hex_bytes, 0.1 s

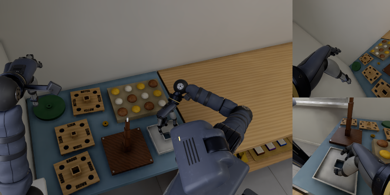R 183 1145 756, 21 81 -55, -93 0 -35, 37, tips 15 10 125, 15 82 125, 6 44 74, -10 41 66, -21 39 59. L -272 605 541, -4 94 33, 10 34 -94, 96, tips 15 12 123, 21 -106 124, 4 -106 125, -13 -107 122, -28 -104 102. Base. Camera 1199, 5 77 64, 100 -7 0

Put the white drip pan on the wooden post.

800800800800800800912800800800800800800800800800800800800800800800800800800800800800000800800800800800800800800800800800800800800800800800800
